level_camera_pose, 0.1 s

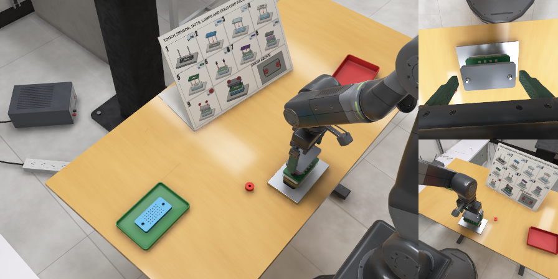R 249 973 687, 0 100 0, -65 0 -76, 110. Base. Camera 1863, 0 80 60, 100 0 0
R562743422500600500435500424110 B500500500

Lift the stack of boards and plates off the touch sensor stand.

R562751422500600500435500424110
